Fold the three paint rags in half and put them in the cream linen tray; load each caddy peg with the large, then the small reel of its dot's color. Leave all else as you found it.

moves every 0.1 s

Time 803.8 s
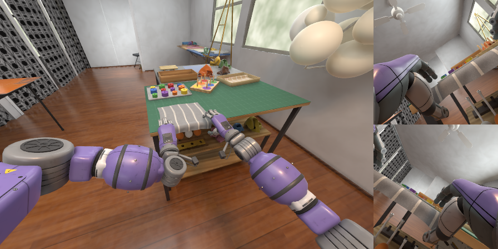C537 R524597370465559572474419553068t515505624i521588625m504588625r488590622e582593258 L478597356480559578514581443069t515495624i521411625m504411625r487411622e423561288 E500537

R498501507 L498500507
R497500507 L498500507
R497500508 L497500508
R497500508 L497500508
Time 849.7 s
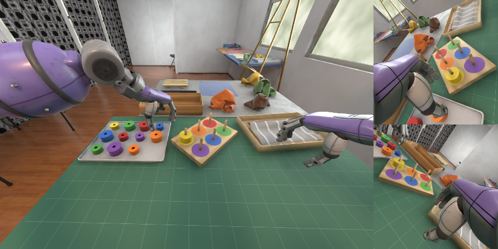C537 R567565302493598516464482592060t515509625i521584625m504584625r487585622e624532212 L476566332500600500428500431060t515491625i524416626m506416626r490460566e396532276 E500537

L463500494
L464501493
L465502494
L465505494e483501477
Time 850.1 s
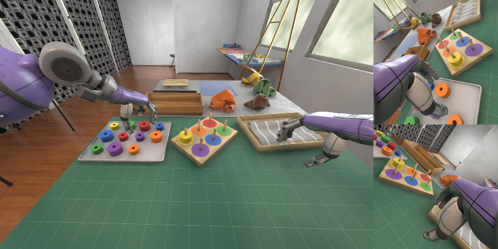C537 R567565302493598516464482592060t515509625i521584625m504584625r487585622e624532212 L460567330500600501428500431060t515491625i524416626m506416626r490460566e387534266 E500537

L464507494e483501475
L465509494e486503477
L467511494
L470513495
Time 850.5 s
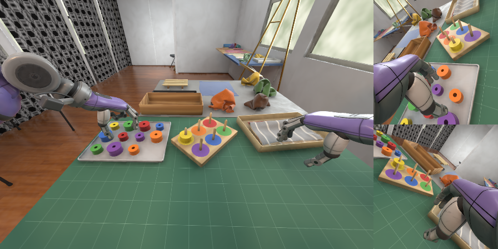C537 R567564301493598517464482592060t515509625i521584625m504584625r487585622e624532212 L444571327500600500428500431060t515491625i524416626m506416626r490460566e380535255 E500537

L474514496
L478521497
L482527497
L490528498
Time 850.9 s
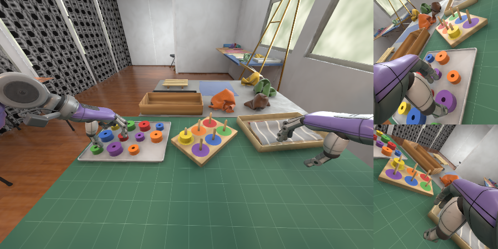C537 R567564301493598516464482592060t515509625i521584625m504584625r487585622e624532212 L434579325500600500428500431060t515491625i524416626m506416626r490460566e377538248 E500537

L497526499
L500520500
L500514500
L500507500
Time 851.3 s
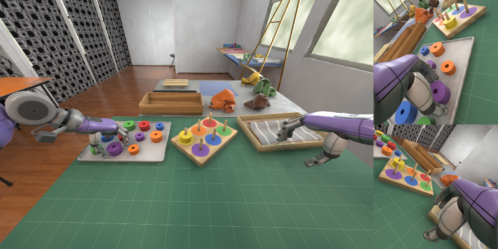C537 R567564301493598516464482592060t515509625i521584625m504584625r487585622e624532212 L433588325500600500428500431060t515491625i524416626m506416626r490460566e376540247 E500537

hold
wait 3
L501499501
hold
hold
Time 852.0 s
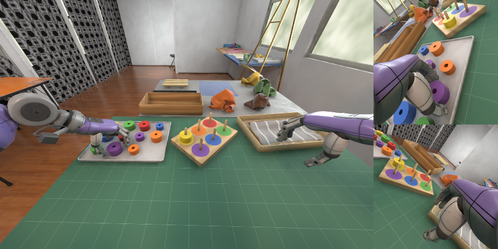C537 R567564301493598516464482592060t515509625i521584625m504584625r487585622e624532212 L434589325500600500428500431060t515491625i524416626m506416626r490460566e376541247 E500537

hold
Lt500496500i500504500m500505500
hold
Lt500496500m500505500
Lt500496500i500505500m500506500
Lt500496500i500505500m500506500
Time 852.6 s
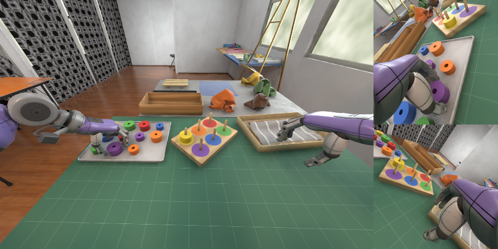C537 R567564301493598516464482592060t515509625i521584625m504584625r487585622e624532212 L434589325500600500428500431050t515486625i524421626m506422626r490460566e376541247 E500537

Lt500496500i500506500m500506500
Lt500496500i500506500m500506500
Lt500501500i500507500m500501500
Li500507499m500500499
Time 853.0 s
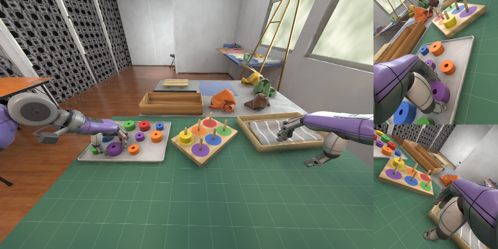C537 R567564301493598516464482592060t515509625i521584625m504584625r487585622e624532212 L434589325500600500428500431043t515485625i524428626m506426626r490460566e376541247 E500537

Lt500496499i500502499m500503499
Lt501488499i499503499m500506499r500500498
Lt501483497i499505499m500508498r500500497
Lt501483498i499507499m500508498
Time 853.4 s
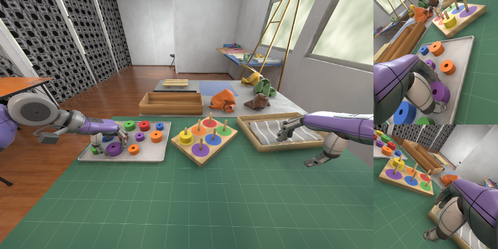C537 R567564301493598516464482592060t515509625i521584625m504584625r487585622e624532212 L434589325500600500428500431041t515484624i524429625m506427626r490460565e376541247 E500537

Lt501486498i499506499m500507498r500500497
Lt500489499r500500497
Li500505499
Lr500500497
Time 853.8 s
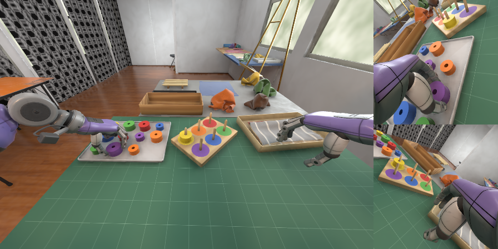C537 R567564301493598516464482592060t515509625i521584625m504584625r487585622e624532212 L434589325500600500428500431041t515484625i524429626m507428626r490460561e376541247 E500537

L500497500m500506498
L500492500
L500485500500501500500r500499497
L500479500
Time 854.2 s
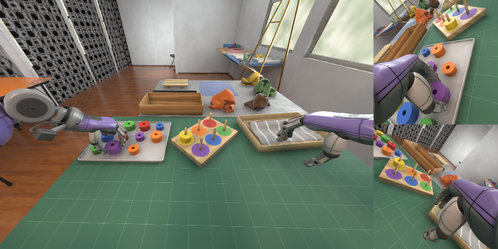C537 R567564301493598516464482592060t515509625i521584625m504584625r487585622e624532212 L434585325500600500427500431041t515484625i524429626m507428625r490459558e376540247 E500537

L503473500e501492503
L507468500r500499499e503489507
L514470499e503490508
L520474499
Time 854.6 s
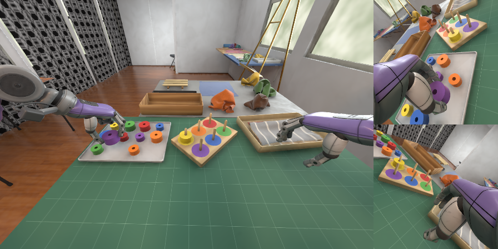C537 R567565302493598516464482592060t515509625i521584625m504584625r487585622e624532212 L437573325500600500427500431041t515484625i524429626m507428625r490458556e377536250 E500537

L526480499
L531484500
L534490500
L535495499
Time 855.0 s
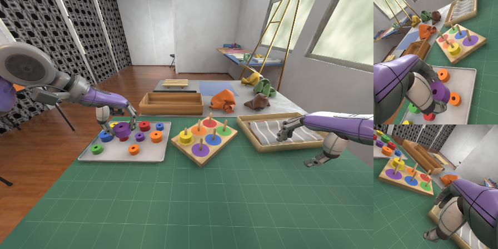C537 R567564302493598516464482592060t515509625i521584625m504584625r487585622e624532212 L448566325500600500427500431041t515484625i524429626m507428625r490458556e381534257 E500537

L534498499
L535499499500500499500
L535500499e515494520
L535500499
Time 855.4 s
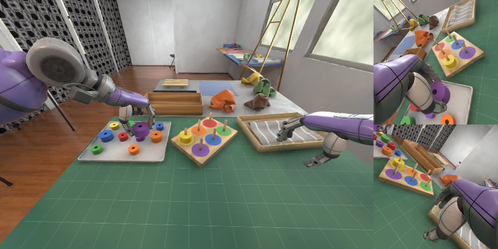C537 R567564302493598516464482592060t515509625i521584625m504584625r487585622e624532212 L465565324500600500427500431041t515484625i524429626m507428625r490458556e388533266 E500537

L536500499
L535501499
L535500499
L536500499
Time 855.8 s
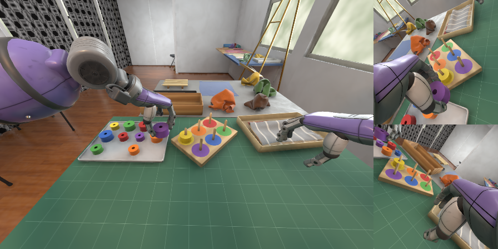C537 R567565302493598516464482592060t515509625i521584625m504584625r487585622e624532212 L481565324500600500427500431041t515484625i524429626m507428625r490458556e397531276 E500537

L535500499e525495520
L535500499e524494518
L535499499e527495518
L534500499e526496516
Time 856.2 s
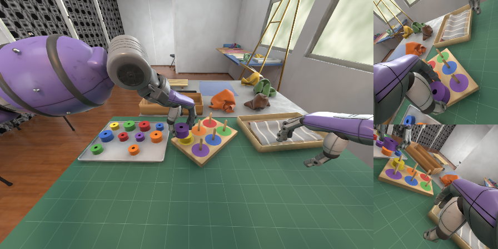C537 R567565302493598516464482592060t515509625i521584625m504584625r487585622e624532212 L497565323500600500427500431041t515484625i524429626m507428625r490458556e408529284 E500537

L531501499
L528503499
L522505499
L516506499
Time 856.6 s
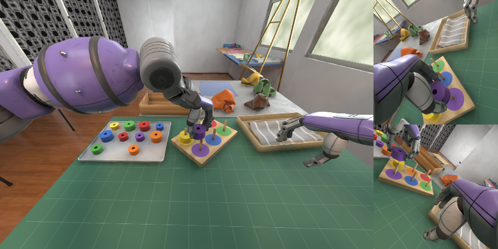C537 R566565302493598516464482592060t515509625i521584625m504584625r487585622e624532212 L508566323500600500427500431041t515484625i524429626m507428625r490458556e418529290 E500537

L509505500
hold
Lt501488498r500499500
hold
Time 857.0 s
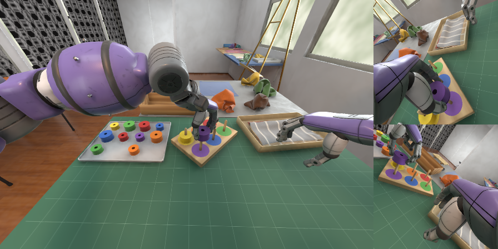C537 R567565302493598516464482592060t515509625i521584625m504584625r487585622e624532212 L511568323500600500427500431041t515484625i524429626m507427625r490457556e420529291 E500537

hold
L500501500
L500502501
L500504501
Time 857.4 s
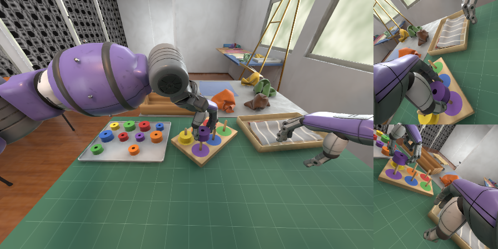C537 R567565302493598516464482592060t515509625i521584625m504584625r487585622e624532212 L511568323500600500427500431041t516484624i524429626m507427625r490457556e420530291 E500537

L500505500
L500506500
L500506500
L500505500
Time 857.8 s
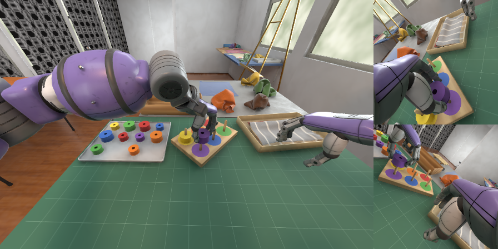C537 R567565302493598516464482592060t515509625i521584625m504584625r487585622e624532212 L511571323500600500427500431041t516484624i524429626m507427625r490457556e420531291 E500537

L500505500
L500506500
L500506500
L500505500
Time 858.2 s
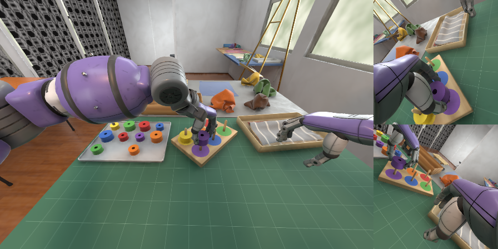C537 R567565302493598516464482592060t515509625i521584625m504584625r487585622e624532212 L511573323500600500427500431041t516484624i524429626m507428625r490457556e420533291 E500537

L500505500
L500506500
L500506500e500499500
L500505500
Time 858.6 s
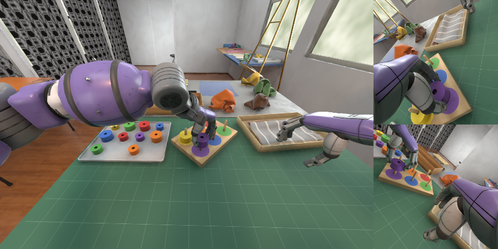C537 R567565302493598516464482592060t515509625i521584625m504584625r487585622e624532212 L511576323500600500427500431041t516484624i524429626m507428625r490457556e419533291 E500537

L500505500
L500506500
L500506500
L500506499
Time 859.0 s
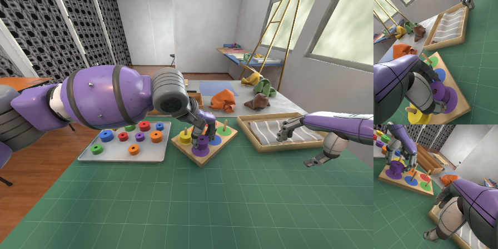C537 R567564302493598516464482592060t515509625i521584625m504584625r487585622e624532212 L511578323500600500427500431041t516484624i524429626m507428625r490457556e419534291 E500537

L500506499
L500506500
L500506500
L500506500
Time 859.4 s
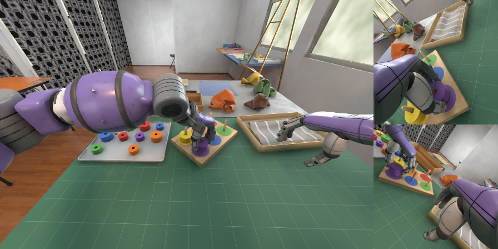C537 R567564302493598516464482592060t515509625i521584625m504584625r487585622e624532212 L511581323500600500427500431041t515484624i524429626m507427625r490457556e419536291 E500537

L500505500
L500505500
L500505500
L500505500
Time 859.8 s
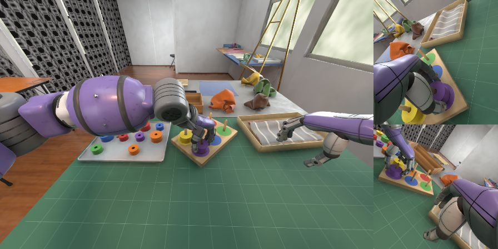C537 R567564302493598516464482592060t515509625i521584625m504584625r487585622e624532212 L511583323500600500427500431041t516484624i524429626m507427625r490457556e419537291 E500537

L500505500
hold
Lm499507498
hold
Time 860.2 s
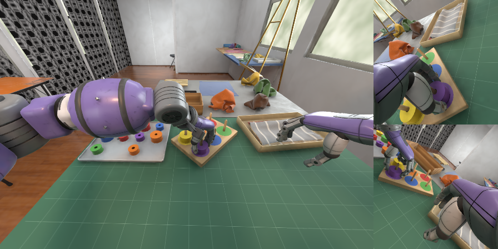C537 R567564302493598516464482592060t515509625i521584625m504584625r487585622e624532212 L511584323500600500427500431041t516484624i524429626m506427625r490457556e419538291 E500537

hold
Lt500494500i499502500m500504499
L500500500t500499500i500501500m501500500
Lt500501500i500499500m500499500
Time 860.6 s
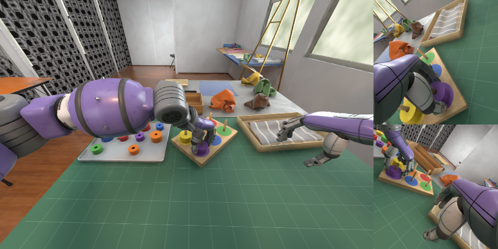C537 R567564302493598516464482592060t515509625i521584625m504584625r487585622e624532212 L511584323500600500427500431043t516485625i524429626m507427626r490457556e419538291 E500537

Lt500501500i500498500m500498500
Lt500502500i500497500m500498500
Lt500502500i500497500m500497500
Lt500507500i500490500m500491500r500501503
Lt500506500i500490500m500491500r500501505
